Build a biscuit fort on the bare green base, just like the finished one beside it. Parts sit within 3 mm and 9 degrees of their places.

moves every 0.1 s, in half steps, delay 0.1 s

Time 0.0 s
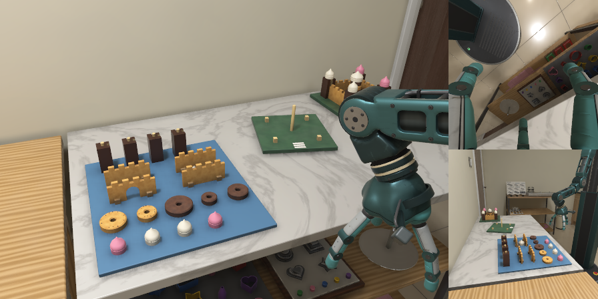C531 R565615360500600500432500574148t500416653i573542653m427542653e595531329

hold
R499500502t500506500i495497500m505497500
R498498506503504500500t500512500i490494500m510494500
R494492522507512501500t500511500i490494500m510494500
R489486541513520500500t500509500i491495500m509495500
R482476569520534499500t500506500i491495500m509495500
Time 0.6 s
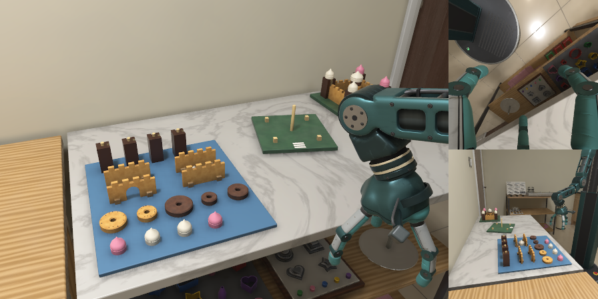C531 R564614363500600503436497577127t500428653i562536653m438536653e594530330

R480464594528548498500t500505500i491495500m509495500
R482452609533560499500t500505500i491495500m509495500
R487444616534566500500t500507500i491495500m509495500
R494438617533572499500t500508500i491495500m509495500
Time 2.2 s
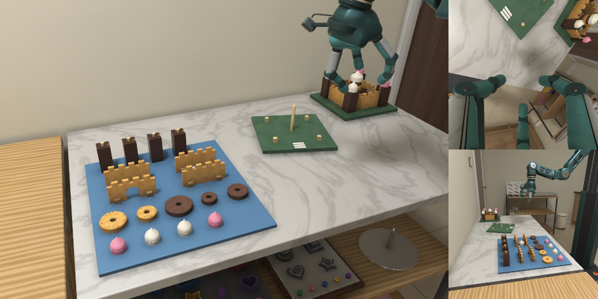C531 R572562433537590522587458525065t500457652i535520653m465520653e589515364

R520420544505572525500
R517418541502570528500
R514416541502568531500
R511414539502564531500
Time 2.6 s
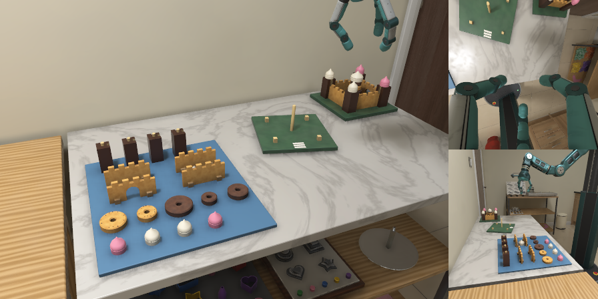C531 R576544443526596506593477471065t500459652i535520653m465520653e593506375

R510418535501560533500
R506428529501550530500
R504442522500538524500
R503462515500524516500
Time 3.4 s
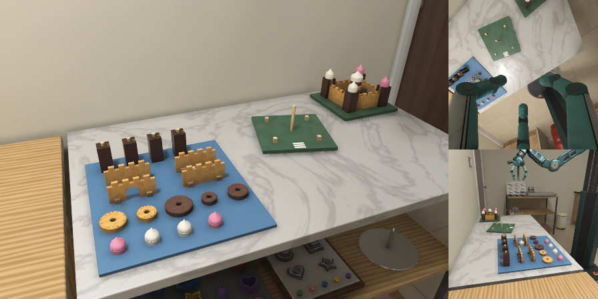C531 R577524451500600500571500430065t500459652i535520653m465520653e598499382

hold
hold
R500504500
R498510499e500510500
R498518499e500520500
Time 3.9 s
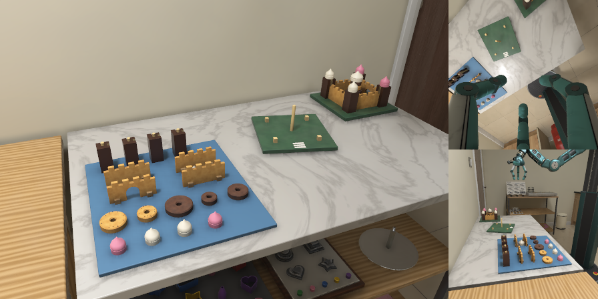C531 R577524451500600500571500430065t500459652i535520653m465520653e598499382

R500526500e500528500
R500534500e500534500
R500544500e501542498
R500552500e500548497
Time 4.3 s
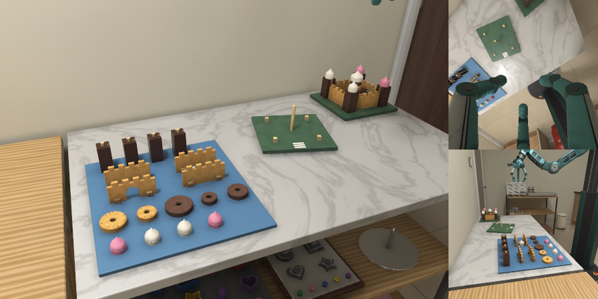C531 R577531451500600500571500430065t500459652i535520653m465520653e598507382

R500554500e500548497
R500548500e501546498
R500546500e500544500
R500540500e500542500
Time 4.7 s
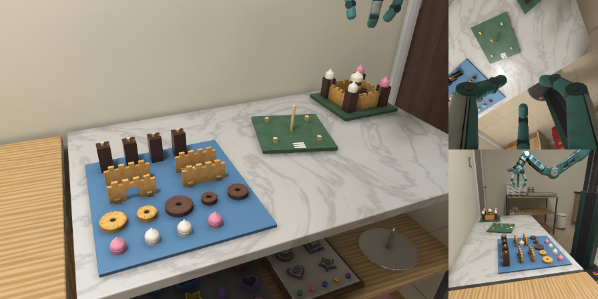C531 R577541451500600500571500430065t500459652i535520653m465520653e598516381

R500542500e500542500
R500538500e500542500
R500542500e500544500
R500544500e500544500
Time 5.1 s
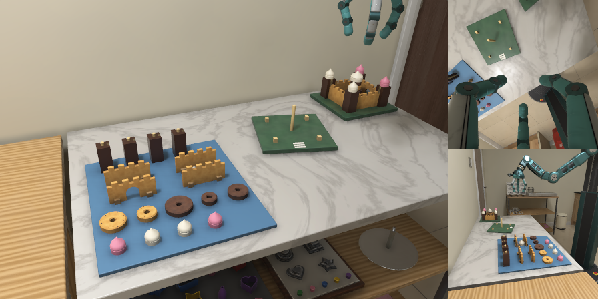C531 R577549451500600500571500430065t500459652i535520653m465520653e598523381

R500544500e500544500
R500542500e500544500
R500544500e500544500
R500544500e500544500
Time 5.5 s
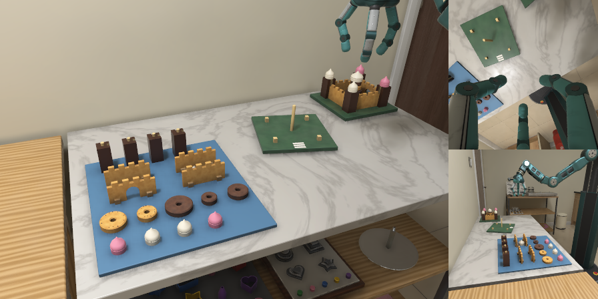C531 R577559451500600500571500430065t500459652i535520653m465520653e598534381

R500546500e500544500
R500542500e500544500
R500544500e500544500
R498540499e500544500
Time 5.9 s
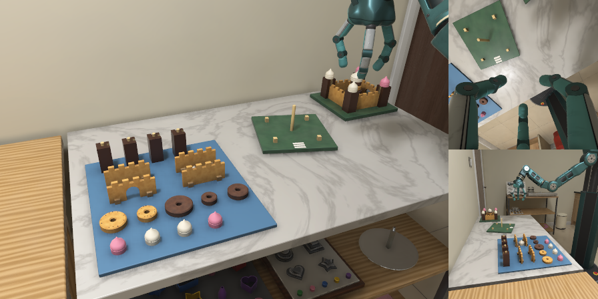C531 R577567451500600500571500430065t500459652i535520653m465520653e598541381

R498542499e500544500
R500546500e500546500
R500546500e500546500
R500546500e500546500
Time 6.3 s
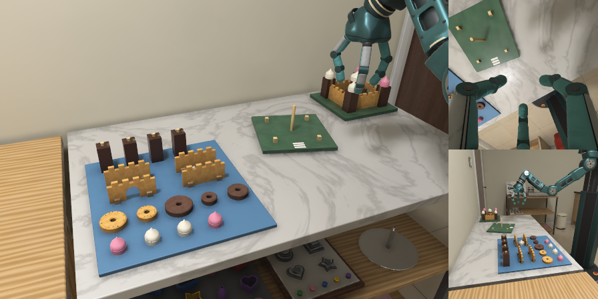C531 R577577451500600500571500430065t500459652i535520653m465520653e598552381

R500542500e500544500
R500544500e500544500
R500544500e500544500
R500546500e500546500
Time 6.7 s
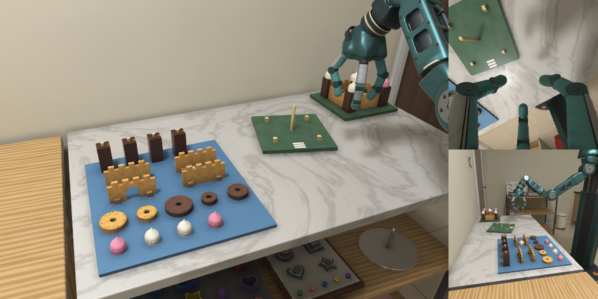C531 R577586451500600500571500430065t500459652i535520653m465520653e598561381

R500540500e500544500
R500532500e500540503
R500522500e500530503
R500514500e499518502
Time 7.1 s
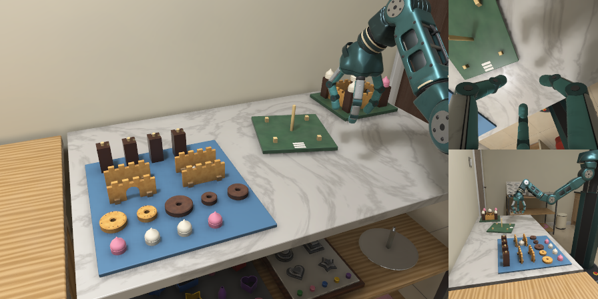C531 R577594451500600500571500430065t500459652i535520653m465520653e598569382

R500506500
hold
hold
hold
B501500501
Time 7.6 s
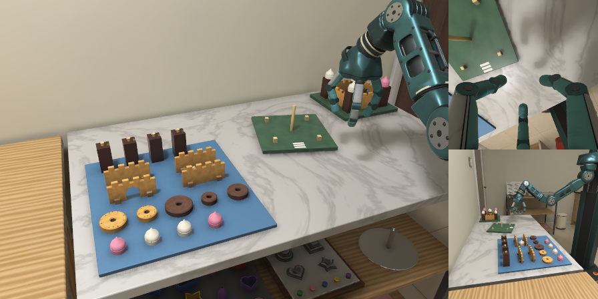C531 R577595451500600500571500430065t500459652i535520653m465520653e598570382

B503500507
B507500518
B512500531
R494502500 B517501542
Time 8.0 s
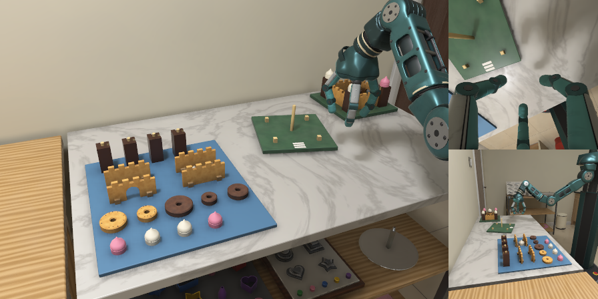C531 R572595451500600500573500432065t500459652i535520653m465520653e593570383

B521501552
B525501561
R499500499 B528502568
B531502576
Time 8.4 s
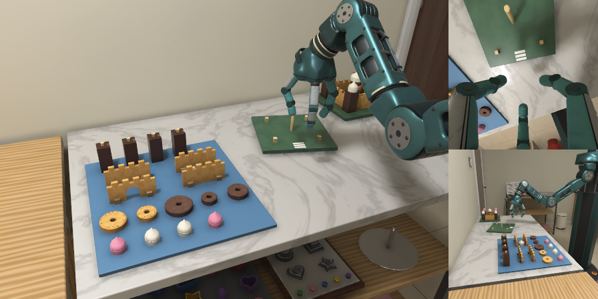C531 R542595448500600500583500444065t500459652i535520653m465520653e572570383

R496500498 B533502580
B534503581
B534503584
B534503583
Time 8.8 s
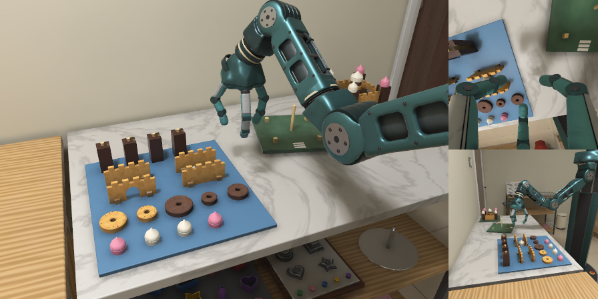C531 R500595434500600500594500465065t500459652i535520653m465520653e543570378

B533503580
B532502576
B529502570
B527502564
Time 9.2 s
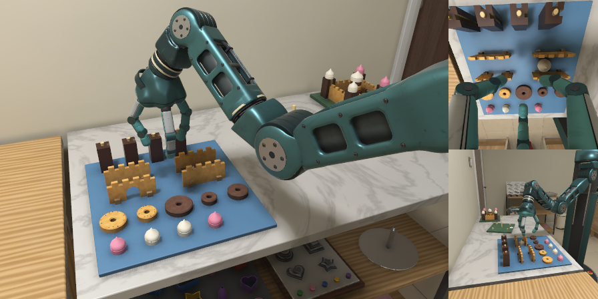C531 R463595412500600500599500486065t500459652i535520653m465520653e518570368

R502500500 B523502557
B519501546
R502500502 B514501535
R504498504 B510501525
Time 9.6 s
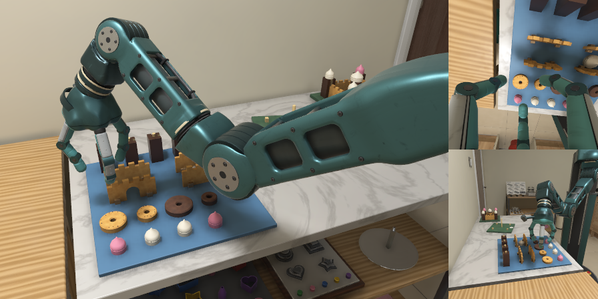C531 R440595392501600500600499502065t500459652i535520653m465520653e504570359

B506501514
R504498504
R502500502
hold
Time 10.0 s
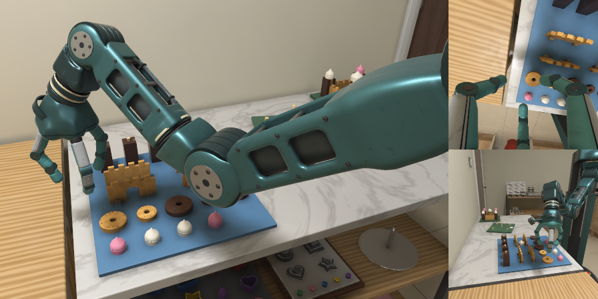C531 R436595388500600500600500505065t500459652i535520653m465520653e501570357

hold
hold
B500500499
B500500494
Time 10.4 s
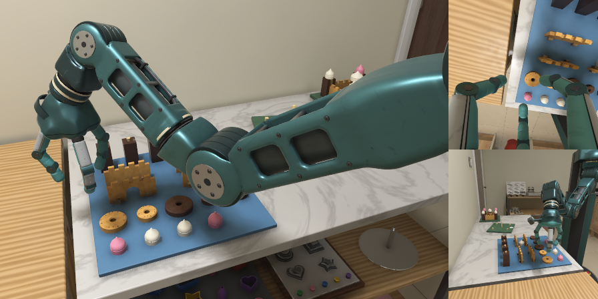C531 R436595388500600500600500505065t500459652i535520653m465520653e501570357

B501500485
B502500473
R500500504 B503500462
R500500504 B503500452
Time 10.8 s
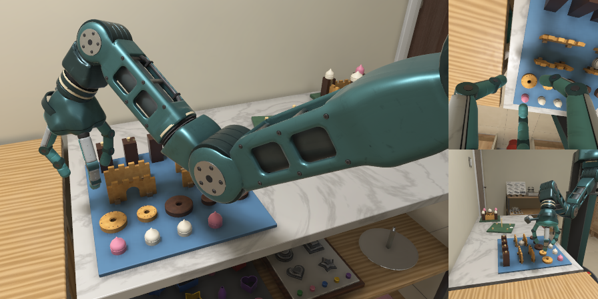C531 R440595395500600500600500500065t500459652i535520653m465520653e504570362

B503500443
B504500435
R502500502 B505500429
B505500424
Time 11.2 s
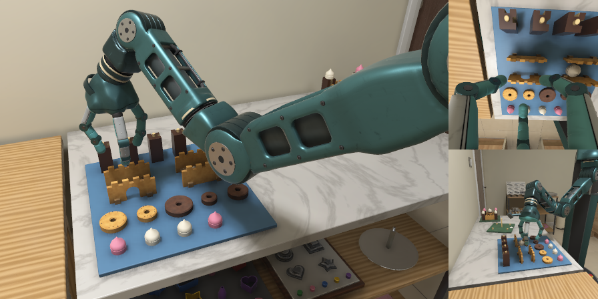C531 R453595418500600500599500484065t500459652i535520653m465520653e511570375

B505500419
B506500415
R502498499 B506500413
B506500413
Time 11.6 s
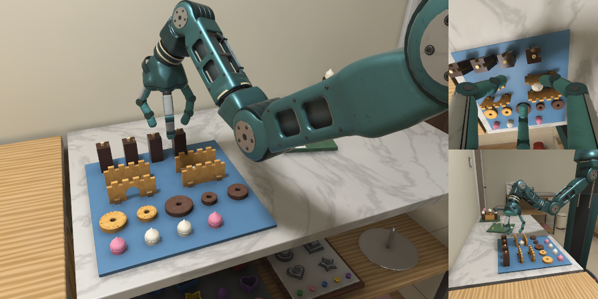C531 R477595444500600500592500462065t500459652i535520653m465520653e524570389

B505500415
B505500417
B505500421
B505500427
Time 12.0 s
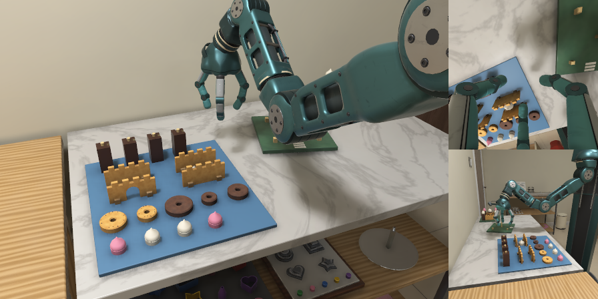C531 R507595464500600500581500441065t500459652i535520653m465520653e540570400

B505500434
B504500442
R499500499 B504500452
B503500461
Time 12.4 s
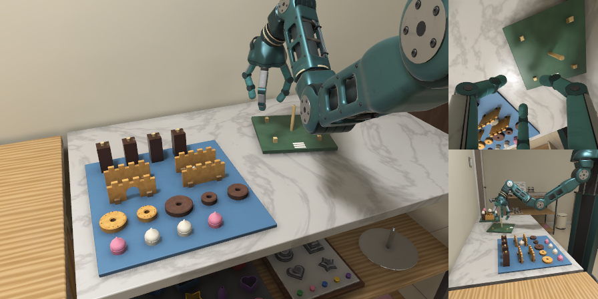C531 R533595475500600500569500427065t500459652i535520653m465520653e552570406

B502500472
R497500500 B501500482
R496500499
hold
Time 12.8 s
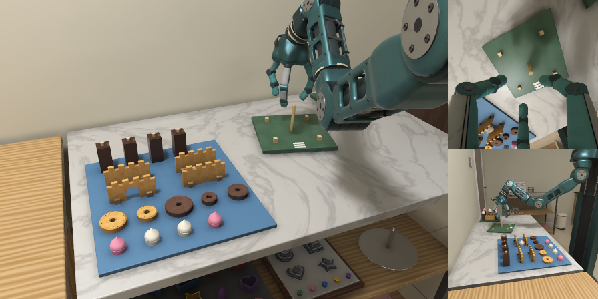C531 R543595478500600500563500423065t500459652i535520653m465520653e557570407

hold
hold
hold
R500500500
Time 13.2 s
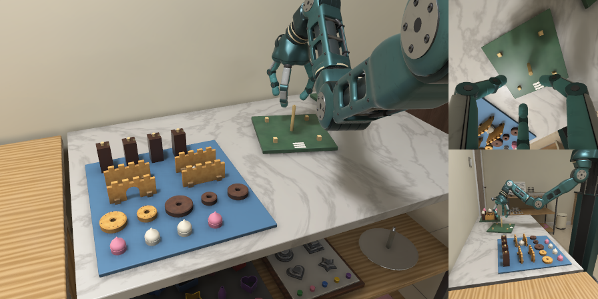C531 R543595478500600500563500423065t500459652i535520653m465520653e556570407

R495500497
R487500494500498500500
R468500483500492500500
R446500472500488500500
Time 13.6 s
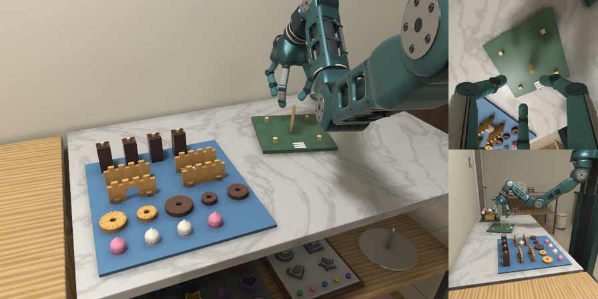C531 R540595476500600500565500424065t500459652i535520653m465520653e555571406

R418500453500482500500
R398498437500476500500
R388500423500472500500
R387500414500470500500
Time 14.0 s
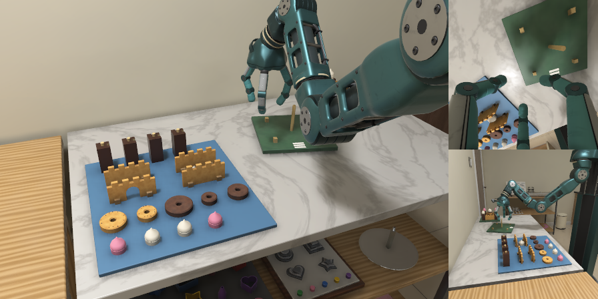C531 R521595464500600500576500435065t500459652i535520653m465520653e546576400

R392500406499470502500
R399500401499470502500
R408500397497470501500
R415500395498470499500
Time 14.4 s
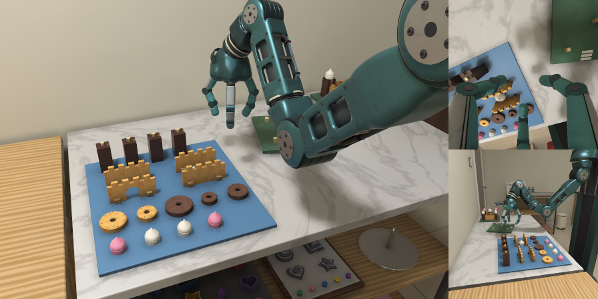C531 R500595444500600500588500453065t500459652i535520653m465520653e536582391

R423500393500470500500
R433502390499470502500
R441510389497470501500
R448522389497472501500
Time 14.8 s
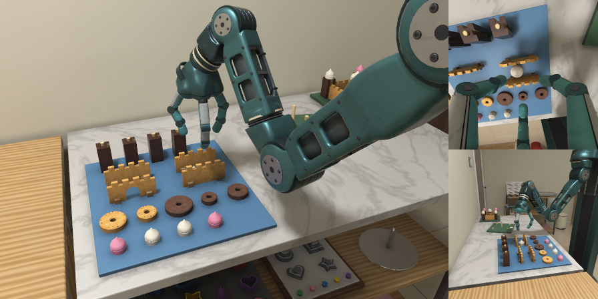C531 R487595425500600501595500470065t500459652i535520653m465520653e530585383

R458542396498472499500
R468558405499476502500
R478562426499480502500
R488556448499486502500
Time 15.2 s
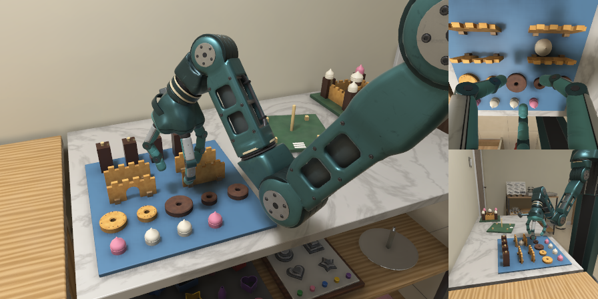C531 R479606403500600500599500490065t500459652i535520653m465520653e530594367

R492538473
R498522489500498500500
R499508497
hold
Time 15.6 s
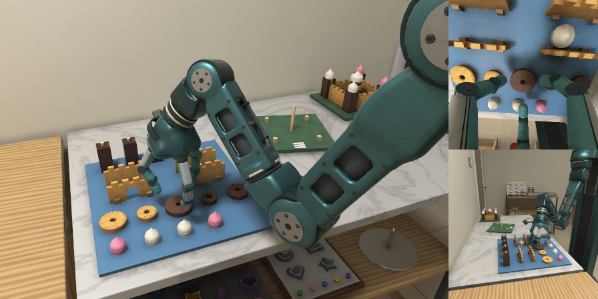C531 R478612399500600500600500493065t500459652i535520653m465520653e533596363

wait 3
R499504502
R499510502
R500520500
R500526500
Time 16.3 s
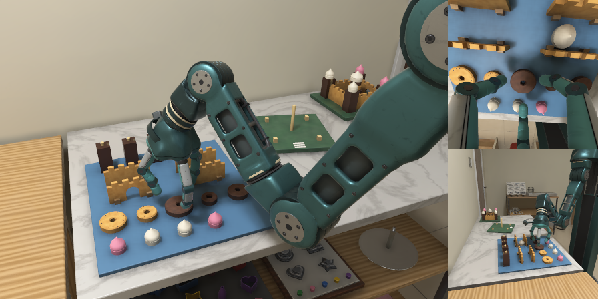C531 R477613399500600500600500493065t500459652i535520653m465520653e533597362

R500528500
R500526500
R500520500
R500516500
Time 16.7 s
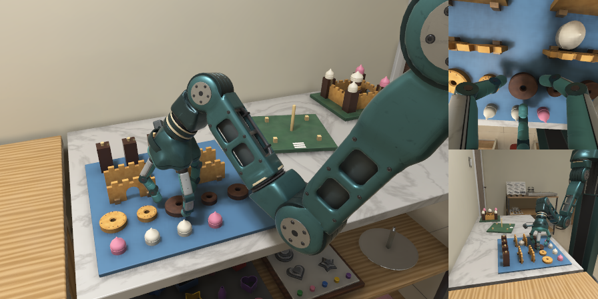C531 R477618399500600500600500493065t500459652i535520653m465520653e535598360

R500512500499498502500
R501508498
hold
hold
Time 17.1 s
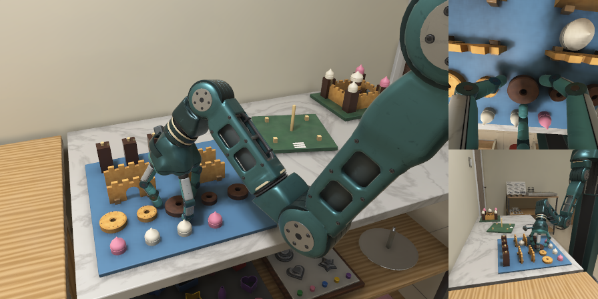C531 R478621399499600500600501494065t500459652i535520653m465520653e536598360

Rt500503500i497498500m503498500
Rt500505500i495497500m505497500
Rt500505500
Rt500505500i495497500m505497500
Rt500505500i495497500m505497500
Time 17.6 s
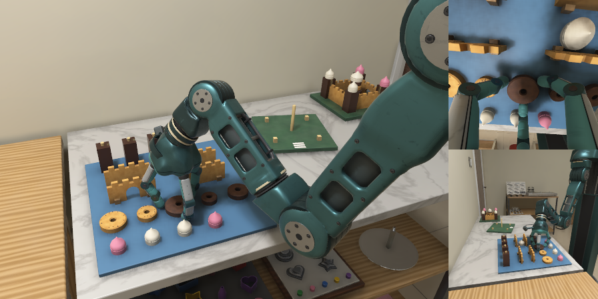C531 R478621399499600500600501494056t500463652i531518653m469518653e536598360

Rt500501500i498499500m502499500
Rt500504499i494497498m506497498
Rt500507497i490494496m510494496
Rt500509497i488493495m512493495
R500496500
R500488500i489494497
